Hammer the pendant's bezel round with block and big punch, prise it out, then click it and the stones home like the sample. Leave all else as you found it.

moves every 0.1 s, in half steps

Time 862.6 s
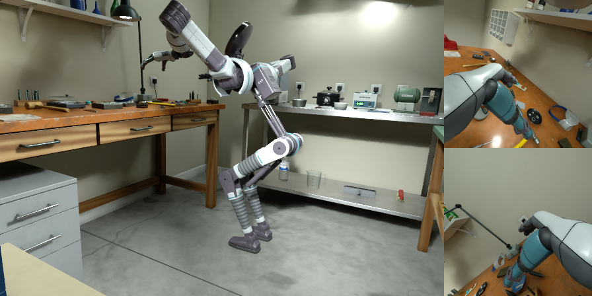C512 R467496879415518450447479582119t521486652i530630654m506630655e634459888 L392482757448562558579510560119t521513652i530370654m506370654e446430631

hold
R500496500 L500496500
R500488500e499482498 L500488500e506482500
R502476499e497468499 L502476499e511466501
R502466499e499460498 L502464499e511454503
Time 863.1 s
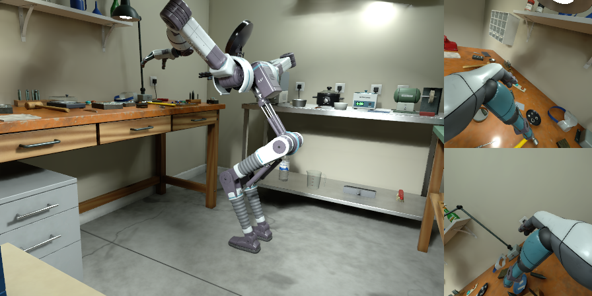C512 R467492879415518450447479582119t521486652i530630654m506630655e633455887 L392478757448562558579510560119t521513652i530370654m506370654e447427631

R502458499e499454498 L502458499e513450502
R500450500e500448494 L500450500e517448501
R500450500e500452494 L499452498500500500500e515452499
R500454500501500502500e501456496 L501454497e513452500
R500460500e500460500 L500460500e509454501
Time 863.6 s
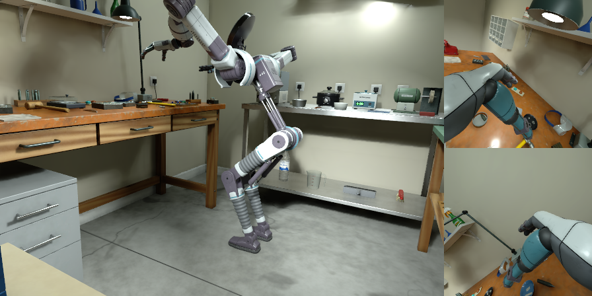C512 R467478878415518450447478582119t521486652i530630654m506630655e634443886 L393465756448562558579510560119t521513652i530370654m506370654e451413631

R500462500e500462500 L501462502e507454502
R500460500e501460497 L500458500501500502500e507454502
R500456500e501458497 L500454500e509452501
R500458500e502460499 L499460498e507454502
R500458500e502460499 L499460498e507452502
